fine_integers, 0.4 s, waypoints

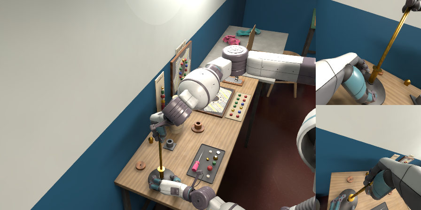R 646 250 1078, -1 1 -100, 88 -48 -1, 0, tips 17 47 152, 33 64 154, 9 64 153. L 628 258 815, 68 -50 -54, -66 -74 -15, 70, tips 24 -14 153, 30 -102 155, 7 -106 154. Base. Camera 127 926 1919, 48 -63 -61, -81 -59 -4
64565,24969,107818,-26962,-15922,24,0,1717,4667,15177,3328,6434,15370,869,6391,15294,62759,25821,81497,23670,-10212,13818,6973,2413,-1387,15285,2974,-10236,15485,735,-10565,15440,0,0,0

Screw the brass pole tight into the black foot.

64772,24948,107933,-31055,-5312,160,0,2280,6002,14754,3194,5968,15205,843,6105,15157,62777,25735,80923,23686,-10159,13659,6875,2117,-1305,15277,2972,-10259,15486,583,-10268,15446,-6,8,-1
